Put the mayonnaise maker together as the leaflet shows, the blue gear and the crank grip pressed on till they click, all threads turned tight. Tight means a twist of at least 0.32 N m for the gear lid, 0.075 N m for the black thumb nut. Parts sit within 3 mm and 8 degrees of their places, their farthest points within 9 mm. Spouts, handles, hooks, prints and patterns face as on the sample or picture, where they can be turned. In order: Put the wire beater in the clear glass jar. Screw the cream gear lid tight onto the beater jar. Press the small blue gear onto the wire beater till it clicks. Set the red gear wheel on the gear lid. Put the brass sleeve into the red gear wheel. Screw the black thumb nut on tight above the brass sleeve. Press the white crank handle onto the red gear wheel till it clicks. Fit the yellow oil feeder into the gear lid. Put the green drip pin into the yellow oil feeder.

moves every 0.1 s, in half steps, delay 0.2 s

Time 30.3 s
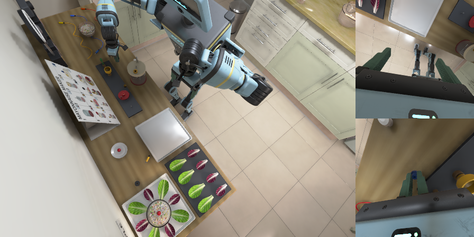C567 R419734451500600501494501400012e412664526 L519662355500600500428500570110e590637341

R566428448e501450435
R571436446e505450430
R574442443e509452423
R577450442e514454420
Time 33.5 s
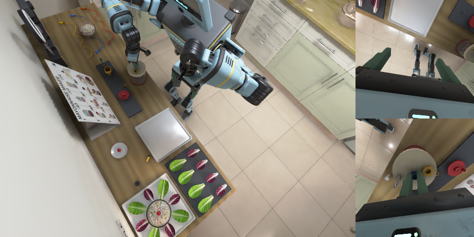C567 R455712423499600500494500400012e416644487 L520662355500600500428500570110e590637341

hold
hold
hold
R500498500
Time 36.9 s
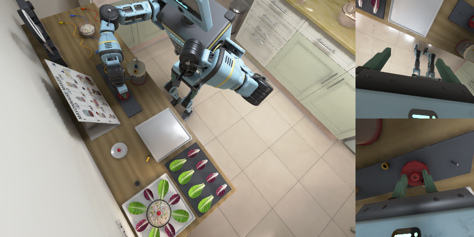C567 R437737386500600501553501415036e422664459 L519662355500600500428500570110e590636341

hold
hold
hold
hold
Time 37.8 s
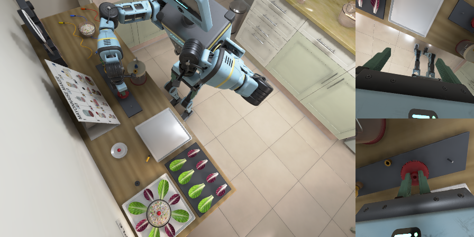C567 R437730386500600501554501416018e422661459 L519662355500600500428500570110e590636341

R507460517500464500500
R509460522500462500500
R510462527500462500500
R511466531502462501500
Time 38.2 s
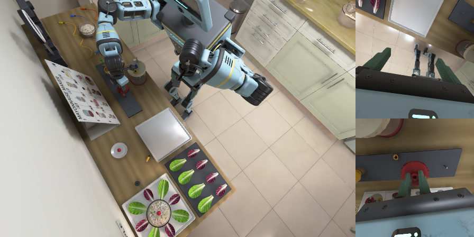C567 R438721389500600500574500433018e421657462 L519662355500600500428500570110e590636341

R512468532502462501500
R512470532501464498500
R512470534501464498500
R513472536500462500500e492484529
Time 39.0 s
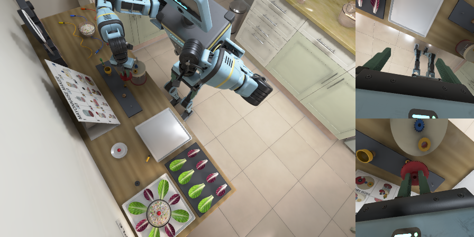C567 R443708403500600501599500484018e417651474 L519663355500600500428500570110e590637341

R514480539503462499500
R514480539501462498500
R516482539500464500500
R516482541500462500500
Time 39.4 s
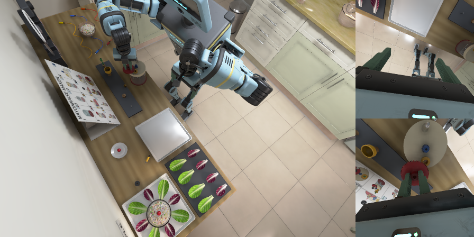C567 R447703411500600501599500513018e416649481 L519662355500600500428500570110e589637341

R516484541502462501500
R516486541502462501500
R518488542501462498500e497494528
R517490544501462498500
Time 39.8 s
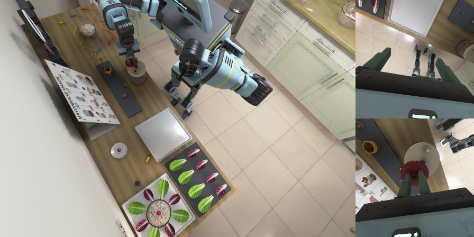C567 R450699420499600501591500541018e414649487 L519662355500600500428500570110e589637341

R517494544500464500500
R514504539500466500500
R511510531502470501500
R507512517502478501500
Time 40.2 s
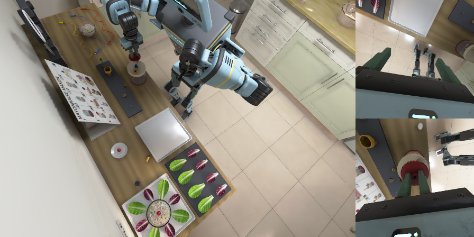C567 R454697430499600500576500565018e413649494 L519662355500600500428500570110e590637341

R504512508500486500500
hold
hold
hold
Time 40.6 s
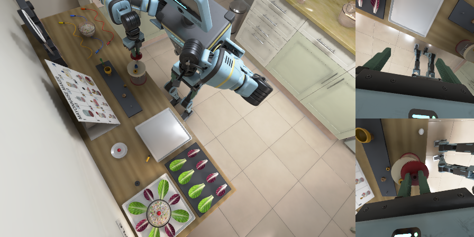C567 R455700433499600501566500575018e412651496 L519662355500600500428500570110e590637341

R500512500501500498500
R500524500501498498500
R500534500
R500538500
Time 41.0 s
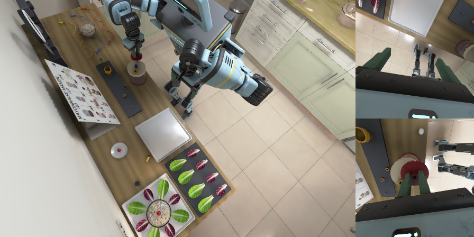C567 R455702433500600501566499576018e412652496 L519662355500600500428500570110e590637341

R500536500
R500530500e497508501
R498522499
R500514500
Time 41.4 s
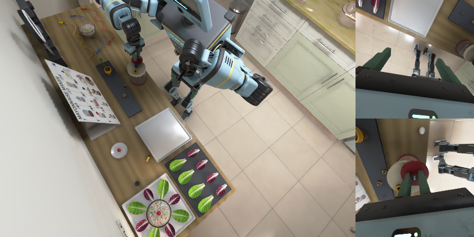C567 R455709433500600501565499576018e411656496 L519662355500600500428500570110e590637341

R500508500
hold
hold
R500502500500500500515
hold
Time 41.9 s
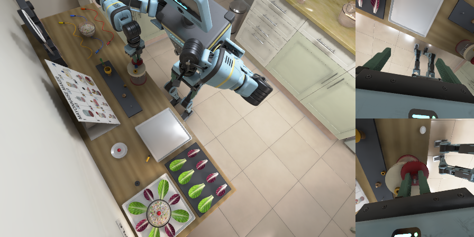C567 R455712433500600501565499576018e411657496 L519662355500600500428500570110e590637341

hold
hold
R500496500
R500490500
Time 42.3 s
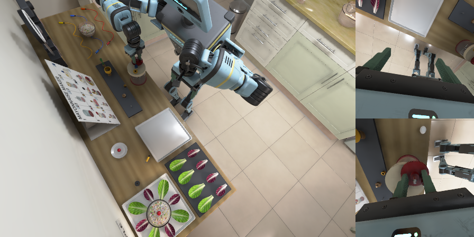C567 R455712433500600501565499576033e411657496 L519662355500600500428500570110e589637341

R500478500
R500464500
R497456495500508500500
R492458485500524500500
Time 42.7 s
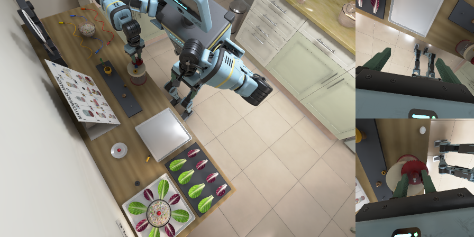C567 R455710433500600500565499576033e411656496 L519662355500600500428500570110e589637341

R485466476500534500500
R477478467500536500500
R474490459500536500500e507486479
R472500457500538500500
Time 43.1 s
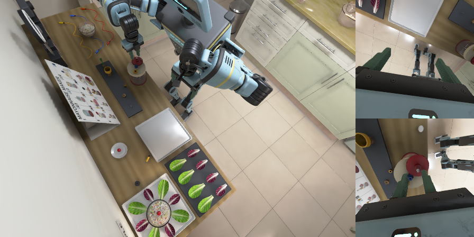C567 R453701430500600500576500565033e412652495 L519662355500600500428500570110e590637341

R472506457500538500500
R474514459500536500500
R475518462499536502500
R476524464499536502500
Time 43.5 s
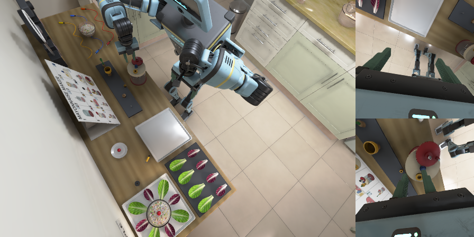C567 R447701421501600501591499541033e413650490 L519662355500600500428500570110e590637341

R478530465500538500500
R479534468500538500500
R481538470499536502500
R483540475499536502500e501512484
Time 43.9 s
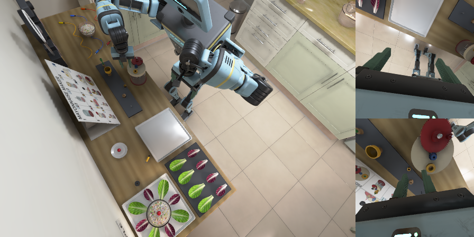C567 R443705414500600501598500518033e414652484 L519662355500600500428500570110e590637341

R484542478498536499500e501512485
R487544481498536499500e501514485
R491548484499536502500
R491550489500538500500
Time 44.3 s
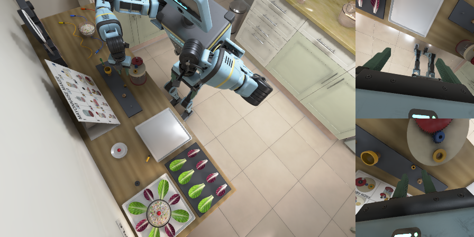C567 R439713408500600501599500490033e414655480 L519662355500600500428500570110e590636341

R493548489500538500500
R494550492500536500500
R497548495499534502500
R497538497499528502500
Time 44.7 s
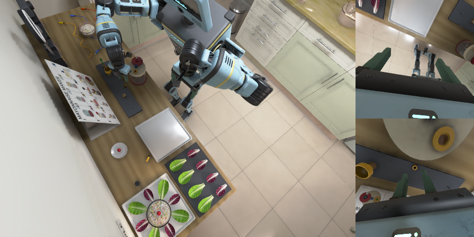C567 R436725405500600501591500459033e414659477 L519662355500600500428500570110e590637341

R498530499500520500500
R500518500498514499500
R500510500500508500500
R500504500
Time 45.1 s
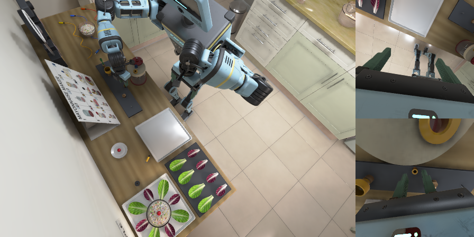C567 R436734404500600501580501440033e414663476 L519662355500600500428500570110e590637341

hold
hold
R500508500
R500516500500498500500
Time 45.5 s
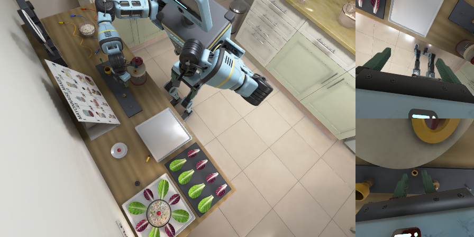C567 R436735404500600501578501437033e414664475 L519662355500600500428500570110e590637341

R500522500
R500520500
R500516500
R500512500
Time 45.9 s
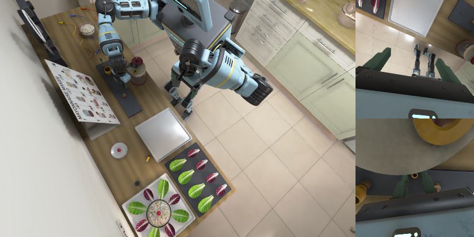C567 R436739404500600501578501438033e414666475 L519662355500600500428500570110e590637341

hold
R500502500
R500500500498500499467
hold
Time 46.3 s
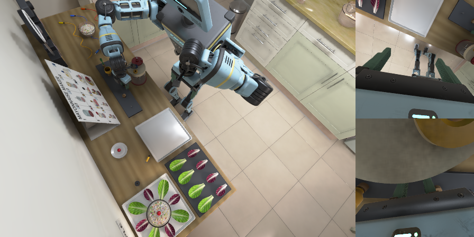C567 R436741404500600501578501438033e413667475 L519662355500600500428500570110e590637341

R500500500500500500500
hold
hold
hold
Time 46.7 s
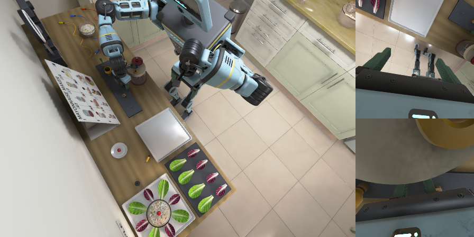C567 R436741404500600501578500438027e413667475 L519662355500600500428500570110e590637341

hold
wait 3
R500480500e501480503
R500458500e503470505
R503434503500504500500 Le500500500
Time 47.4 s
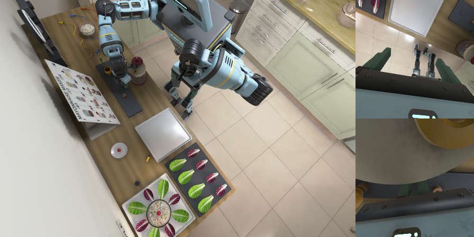C567 R436741404500600501578500438014e413667475 L519662355500600500428500570110e590637341

R506420508500510500500
R513412523503514499500e501456523
R521400532500514500500e504440531
R531410544500514500500
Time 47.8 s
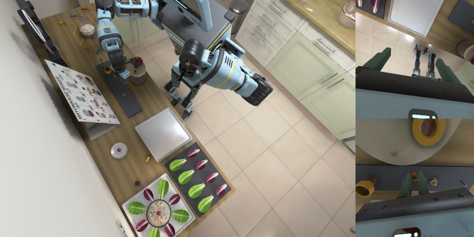C567 R436731405500600501577500436014e414661477 L519663355500600500428500570110e590637341

R538422557503514499500
R543428567500514500500
R548446576500514500500
R548466576501514498500
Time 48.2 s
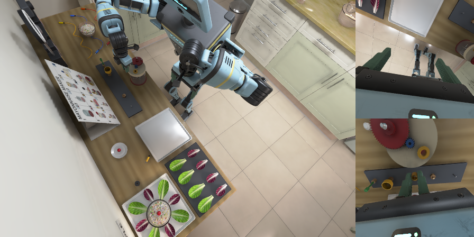C567 R443708414500600500569500427014e414649485 L519662355500600500428500570110e589637341

R546484570503512499500
R532502549503510499500e501490528
R517514525
R507512511
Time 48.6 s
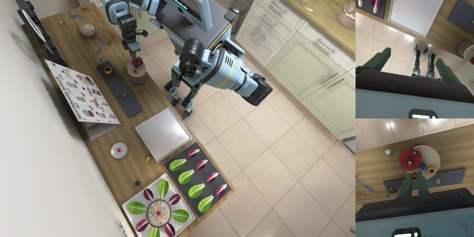C567 R453700430500600500561500421014e414645496 L519662355500600500428500570110e590637341

hold
hold
hold
R501512498
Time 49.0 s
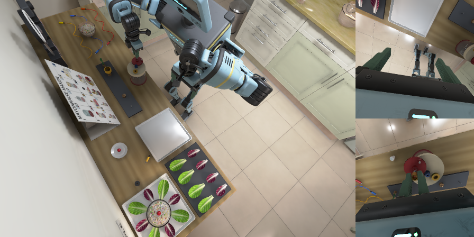C567 R455702434500600501559501419014e414645498 L519662355500600500428500570110e589637341

R499524497
R498528499
R500528500
R500524500
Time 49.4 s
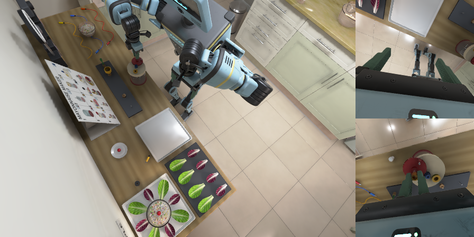C567 R455705433500600501559501419014e414646498 L519662355500600500428500570110e589637341

R500518500
R500508500
hold
hold
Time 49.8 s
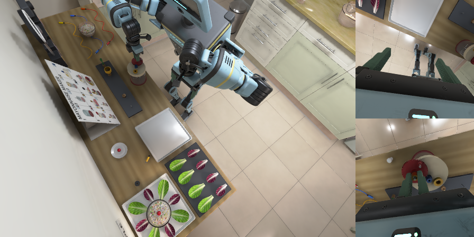C567 R455709433500600501559501420014e413648497 L519662355500600500428500570110e589637341

R500502500500500500515
hold
hold
hold
R500488500
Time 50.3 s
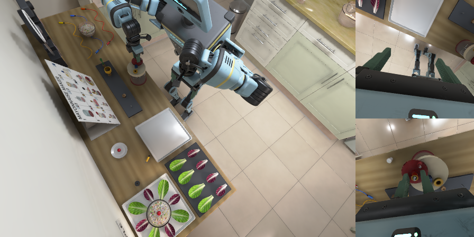C567 R455710433500600501559501420029e413648497 L519662355500600500428500570110e589637341

R500466500
R496456501500494500500
R489460501500484500500
R476470502500474500500
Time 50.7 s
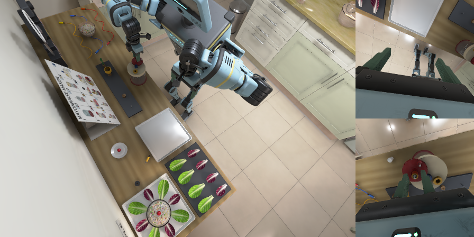C567 R455706433500600501559501419029e413647497 L519662355500600500428500570110e589637341

R458480505500468500500e497504527
R449492506500464500513e494512530
R446502505500464500500e493518527
R444510504500464500500
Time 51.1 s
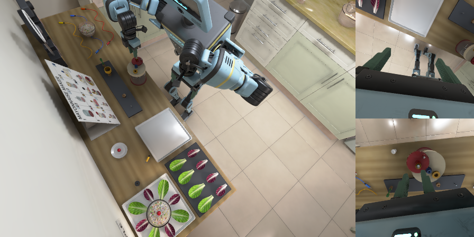C567 R450699434500600501572500431029e413646501 L519662355500600500428500570110e589637341

R444514504500462500500
R447518505500462500500
R450524504499464502500
R456528504499466502500
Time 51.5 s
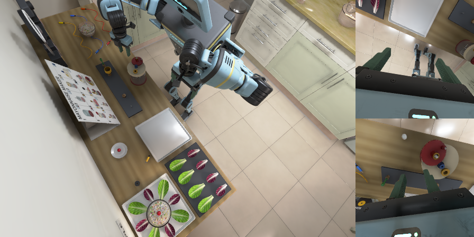C567 R439701435500600501587500451042e412651507 L519662355500600500428500570110e590637341

R465528503500470500500
R477524501500478500500
R489518501500486500500
R497510501500492500500
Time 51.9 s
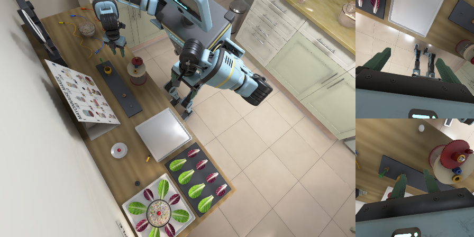C567 R428707436500600501598500478042e411657511 L519662355500600500428500570110e590637341

R500504500
hold
hold
hold
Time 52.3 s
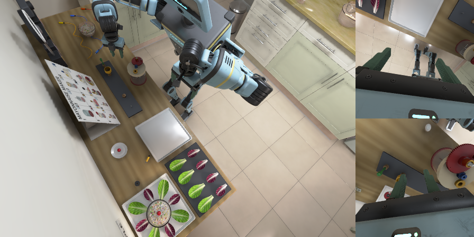C567 R427709436500600501599500485042e410658511 L519662355500600500428500570110e590637341

B501503501
B503506503
B504509504
B505512505
B506515507
B507517508
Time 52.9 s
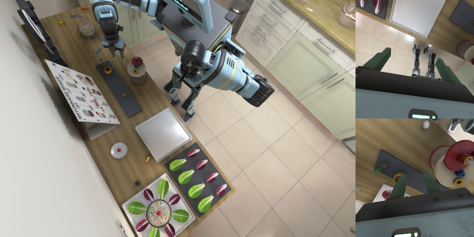C567 R428709434500600500599500486042e411658508 L520662353500600499428500569110e591637339

B508520509
B509523510
B510525512
B511527513
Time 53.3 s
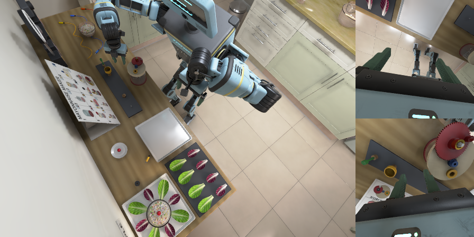C567 R432709423500600501599500488042e413658497 L527662345500600499426500567110e598637333

B512530514
B513532514
B514533515
B514534516
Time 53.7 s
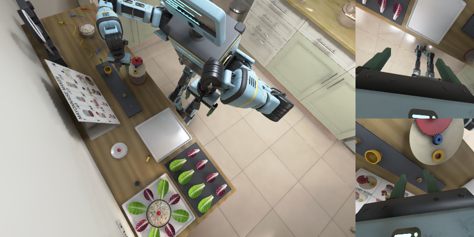C567 R439709407500600501600500492042e418658480 L537662332500600500424500564110e608637323

B514536517
B515537517
B515538517
B516539517
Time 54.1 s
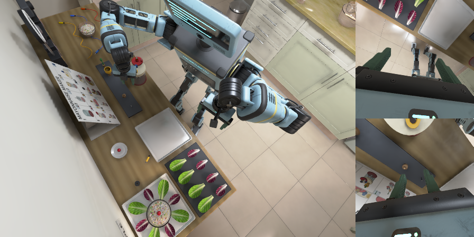C567 R449709386500600501600500497042e424658459 L551662317500600500420500561110e622637311

B516539517
B516539518
B515539518
B515539518
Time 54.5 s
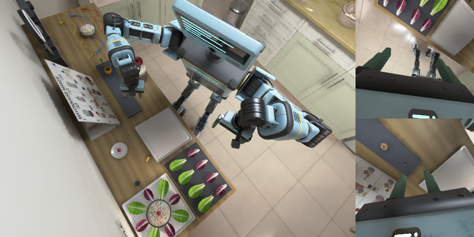C567 R462709364500600501600500502042e433658435 L566662300500600500417500556110e638637299

B515538517
B515538517
B515537517
B515535516
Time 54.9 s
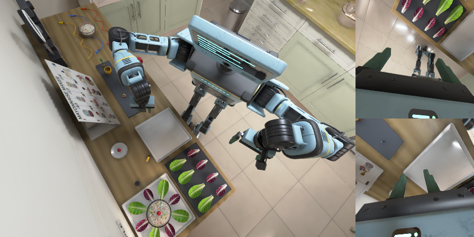C567 R476709343500600501600500508042e442658412 L584662284500600500414500552110e655637287

B514534516
B513532515
B512530514
B512529513
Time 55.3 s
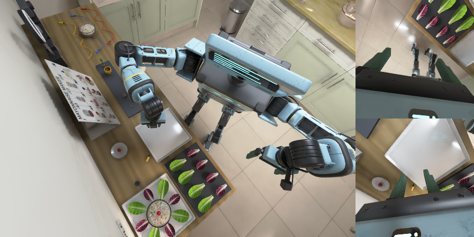C567 R487709326500600501599500512042e452658391 L598662272500600500412500548110e671637277

B511527512
B510524511
B509522510
B507519509
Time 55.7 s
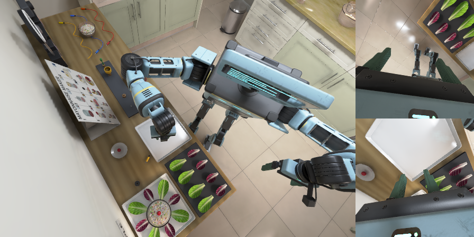C567 R501709309500600501599500517042e461658375 L614662260500600500410500544110e685637270

B506516507
B506513506
B505510505
B503507504
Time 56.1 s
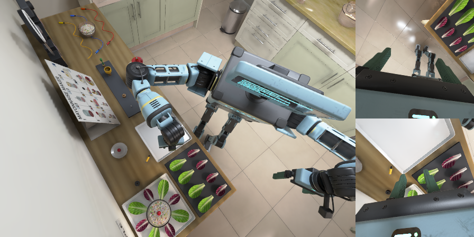C567 R508709300500600501598500519042e468658364 L622662254500600500409500541110e694637265

B502505502
hold
hold
hold
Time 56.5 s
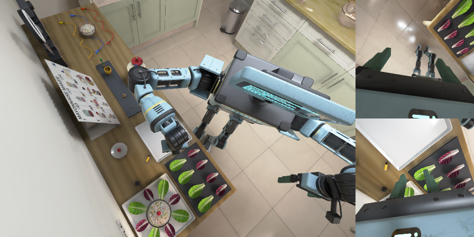C567 R512709295500600501598500521042e470658359 L627662251500600500408500540110e698637263

R492492493500494500500
R480484483500488500500
R460494463500480500500
R437510443500470500500
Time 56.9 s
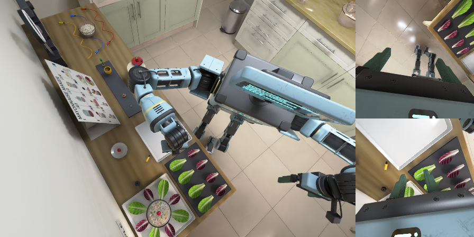C567 R511709295500600501597500522042e471658359 L627662251500600500408500540110e698637263

R426526433500466500500
R423534429500464500500
R424540430499462502500e513512462
R424544432499462502500
